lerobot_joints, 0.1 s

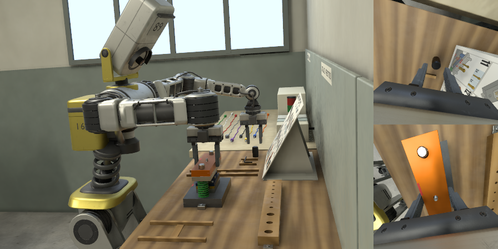R joints 92 11 -91 115 -89 88 15, 298 26 111, 0 0 -100, 100 -2 0, 58. L joints 108 77 -121 74 -82 78 85, 415 551 71, 0 0 -100, 100 0 0, 41. Torso joints 413. Base. Camera 564 -1435 485, -21 96 -16, 98 21 -7
{"right_j1.pos": 92.1, "right_j2.pos": 11.0, "right_j3.pos": -91.3, "right_j4.pos": 114.7, "right_j5.pos": -88.7, "right_j6.pos": 88.3, "right_j7.pos": 14.7, "right_grip.pos": 53, "left_j1.pos": 108.2, "left_j2.pos": 76.9, "left_j3.pos": -120.8, "left_j4.pos": 74.1, "left_j5.pos": -82.4, "left_j6.pos": 78.3, "left_j7.pos": 85.2, "left_grip.pos": 37, "t1.pos": 413.5, "forward.pos": 0.0, "left.pos": 0.0, "turn_left.pos": 0.0}

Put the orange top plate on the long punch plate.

{"right_j1.pos": 91.7, "right_j2.pos": 11.3, "right_j3.pos": -91.3, "right_j4.pos": 114.7, "right_j5.pos": -88.9, "right_j6.pos": 87.9, "right_j7.pos": 14.4, "right_grip.pos": 66, "left_j1.pos": 108.2, "left_j2.pos": 76.9, "left_j3.pos": -120.8, "left_j4.pos": 74.1, "left_j5.pos": -82.4, "left_j6.pos": 78.4, "left_j7.pos": 85.2, "left_grip.pos": 37, "t1.pos": 413.4, "forward.pos": -0.1, "left.pos": 0.0, "turn_left.pos": 0.0}
